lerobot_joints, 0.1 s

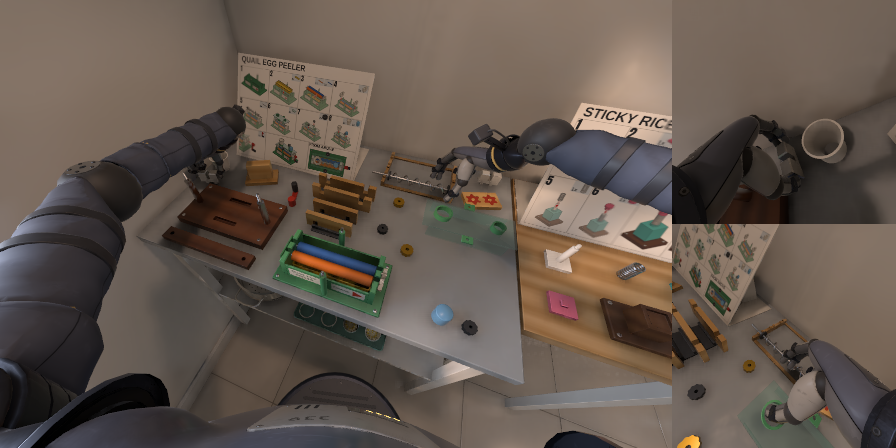R joints 94 55 -101 98 83 -43 43, 599 -202 117, -9 30 -95, 99 17 -4, 66, tips 15 6 125, 24 87 125, 6 87 125, -10 40 66, -21 40 59. L joints 76 33 -86 48 40 -94 109, 664 455 40, 0 16 -99, 0 -99 -16, 51, tips 15 -13 124, 24 -79 125, 6 -79 125, -10 -42 56, -22 -41 51. Torso joints 689. Base. Head 6 52. Camera 124 8 543, 61 7 -79, 11 -99 0
{"right_j1.pos": 93.5, "right_j2.pos": 55.1, "right_j3.pos": -101.4, "right_j4.pos": 97.7, "right_j5.pos": 82.5, "right_j6.pos": -43.1, "right_j7.pos": 43.2, "right_grip.pos": 69, "right_thumb_x.pos": 15.0, "right_thumb_y.pos": 6.4, "right_thumb_z.pos": 124.6, "right_index_x.pos": 24.1, "right_index_y.pos": 87.4, "right_index_z.pos": 125.4, "right_middle_x.pos": 6.0, "right_middle_y.pos": 87.1, "right_middle_z.pos": 125.3, "right_ring_x.pos": -10.0, "right_ring_y.pos": 40.1, "right_ring_z.pos": 65.8, "right_little_x.pos": -21.1, "right_little_y.pos": 39.6, "right_little_z.pos": 59.0, "left_j1.pos": 76.5, "left_j2.pos": 32.6, "left_j3.pos": -86.1, "left_j4.pos": 48.4, "left_j5.pos": 39.9, "left_j6.pos": -94.2, "left_j7.pos": 108.6, "left_grip.pos": 53, "left_thumb_x.pos": 14.8, "left_thumb_y.pos": -13.3, "left_thumb_z.pos": 124.4, "left_index_x.pos": 23.9, "left_index_y.pos": -79.1, "left_index_z.pos": 125.5, "left_middle_x.pos": 6.1, "left_middle_y.pos": -79.2, "left_middle_z.pos": 125.1, "left_ring_x.pos": -10.2, "left_ring_y.pos": -42.4, "left_ring_z.pos": 55.9, "left_little_x.pos": -21.8, "left_little_y.pos": -41.5, "left_little_z.pos": 51.0, "t1.pos": 688.5, "forward.pos": 0.0, "left.pos": 0.0, "turn_left.pos": 0.0, "pan.pos": 6.3, "tilt.pos": 52.3}

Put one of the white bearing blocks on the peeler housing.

{"right_j1.pos": 92.9, "right_j2.pos": 56.2, "right_j3.pos": -101.9, "right_j4.pos": 99.1, "right_j5.pos": 66.7, "right_j6.pos": -44.8, "right_j7.pos": 67.2, "right_grip.pos": 68, "right_thumb_x.pos": 15.1, "right_thumb_y.pos": 6.5, "right_thumb_z.pos": 124.6, "right_index_x.pos": 24.0, "right_index_y.pos": 87.1, "right_index_z.pos": 125.3, "right_middle_x.pos": 5.9, "right_middle_y.pos": 87.1, "right_middle_z.pos": 125.2, "right_ring_x.pos": -10.0, "right_ring_y.pos": 40.1, "right_ring_z.pos": 65.6, "right_little_x.pos": -21.8, "right_little_y.pos": 39.7, "right_little_z.pos": 58.7, "left_j1.pos": 76.5, "left_j2.pos": 32.6, "left_j3.pos": -86.1, "left_j4.pos": 48.4, "left_j5.pos": 39.9, "left_j6.pos": -94.2, "left_j7.pos": 108.6, "left_grip.pos": 37, "left_thumb_x.pos": 15.6, "left_thumb_y.pos": -36.3, "left_thumb_z.pos": 120.4, "left_index_x.pos": 22.6, "left_index_y.pos": -67.8, "left_index_z.pos": 123.8, "left_middle_x.pos": 6.0, "left_middle_y.pos": -67.4, "left_middle_z.pos": 122.3, "left_ring_x.pos": -10.4, "left_ring_y.pos": -42.6, "left_ring_z.pos": 55.8, "left_little_x.pos": -21.2, "left_little_y.pos": -41.0, "left_little_z.pos": 51.7, "t1.pos": 688.5, "forward.pos": 0.0, "left.pos": 0.0, "turn_left.pos": 0.0, "pan.pos": 6.3, "tilt.pos": 52.3}
